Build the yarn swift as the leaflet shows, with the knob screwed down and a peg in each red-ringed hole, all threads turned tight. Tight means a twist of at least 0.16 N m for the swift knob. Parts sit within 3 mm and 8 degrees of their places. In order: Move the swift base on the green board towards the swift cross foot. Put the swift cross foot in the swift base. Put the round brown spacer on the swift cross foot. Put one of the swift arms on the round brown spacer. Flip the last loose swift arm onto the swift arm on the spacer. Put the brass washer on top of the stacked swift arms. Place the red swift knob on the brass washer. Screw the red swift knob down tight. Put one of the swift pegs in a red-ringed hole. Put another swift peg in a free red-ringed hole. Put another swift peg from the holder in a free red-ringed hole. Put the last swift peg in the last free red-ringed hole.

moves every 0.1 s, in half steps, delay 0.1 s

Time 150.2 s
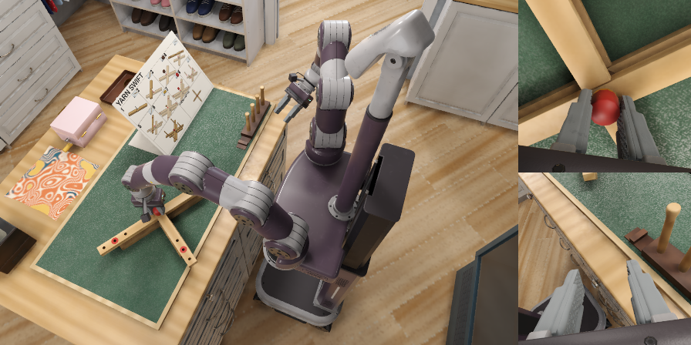C559 R512768469436558450439501580046e549674465 L403785381500600501400500504028e454685360

L500506498500530502500
L500504498500534502500
L502504500500536502500
L502504498500536500500
L502504498500534500500
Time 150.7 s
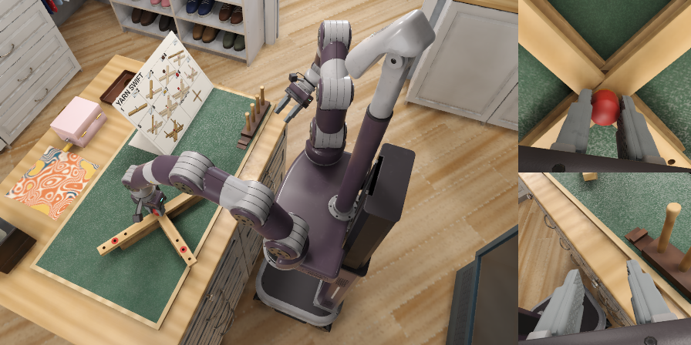C559 R512768469436558450439501580046e549674465 L403785381500600500406500533028e454685360

L502504498500534500500
L502504498500536502500
L502504498500536500500
L502504498500536500500
L502504498500536500500
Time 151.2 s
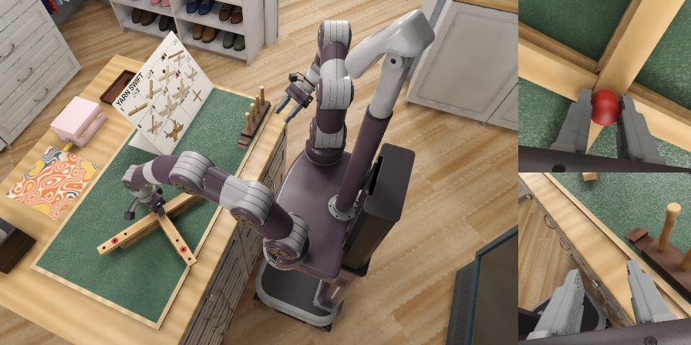C559 R512768469436558450439501580046e549674465 L403785381500600500421500561028e454685360

L502504498500536500500
L502504498500536500500
L502504498500536500500
L502504498500536500500
L502504498500528500500
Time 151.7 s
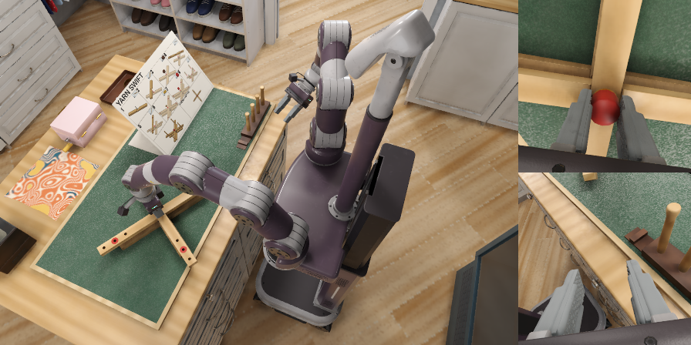C559 R512768469436558450439501580046e549674465 L403785381500600500444500583028e454685360

L500498498500500500500
hold
hold
hold
hold
L500498498500498500518
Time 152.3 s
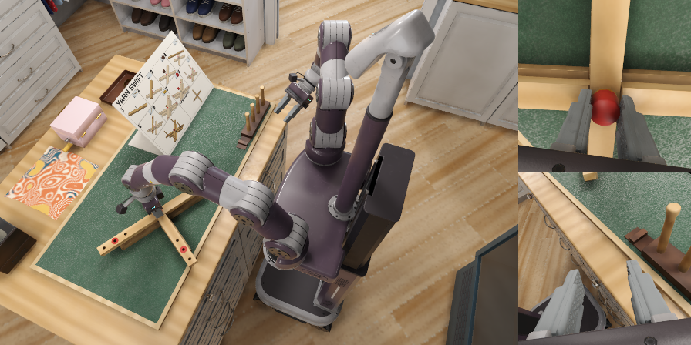C559 R512768469436558450439501580046e549674465 L403785381500600500450500587028e454685360

hold
hold
hold
hold
L502488498
L502474498500500500488
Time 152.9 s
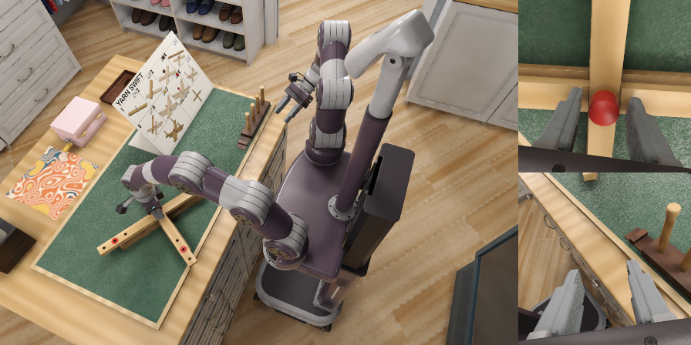C559 R512768469436558450439501580046e549674465 L403785381500600500449500586046e454685360

L502450498
L502428498
L502426496
L502444496
L500466498
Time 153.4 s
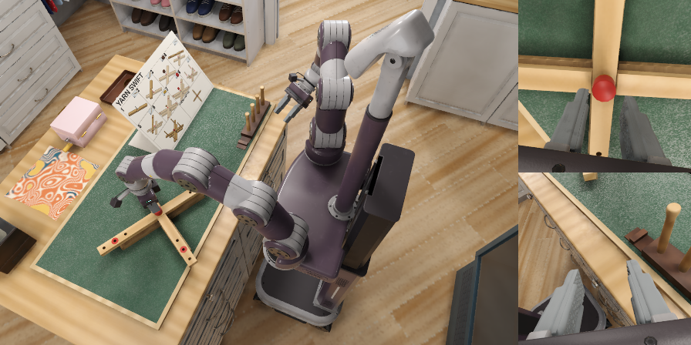C559 R512768469436558450439501579046e549674465 L403771381500600500449500586034e458679358

hold
hold
hold
hold
L502500500500502502500
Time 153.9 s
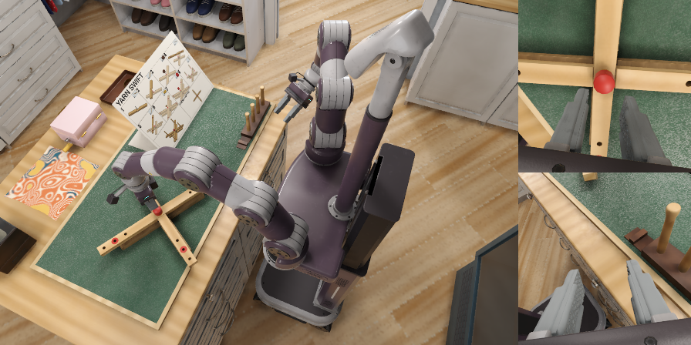C559 R512768469436558450439501580046e549674465 L403767382500600500450500586034e459677358

L497506510499510508500
L489514527496524520500
L481520552494542532500
L481522584495560542500
L491522622498578550500
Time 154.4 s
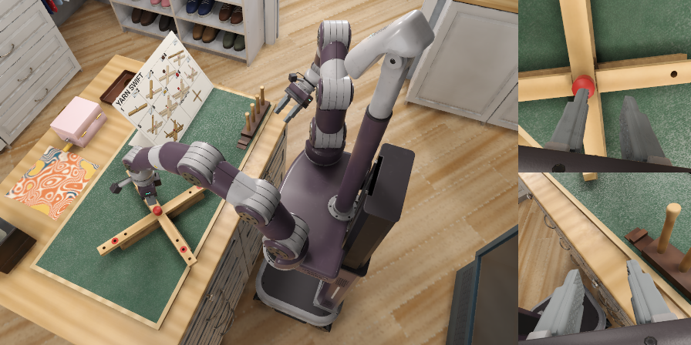C559 R512768469436558450439501580046e549674465 L400771389484599499470497595034e461678362

L513520659503596555500
L551514692511610556500
L602508714518620553500
L659506715525624543500
L710506693528624534500
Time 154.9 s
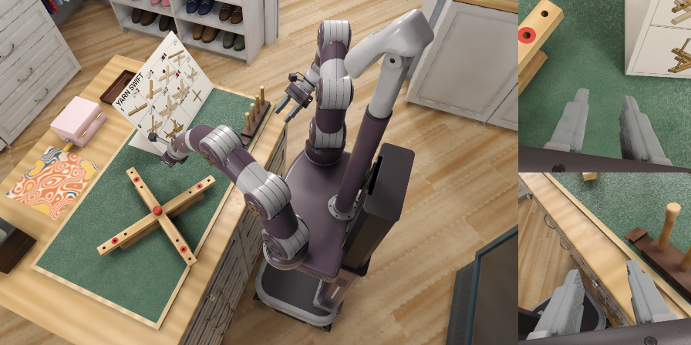C559 R512768470436558450439501579046e549674465 L412775436455581537560497580034e472681375

L739506653531618524500
L743506605531606514500
L720506560526590503500
Re500500502 L678502528520570498500e531514508
L616500508512546498500
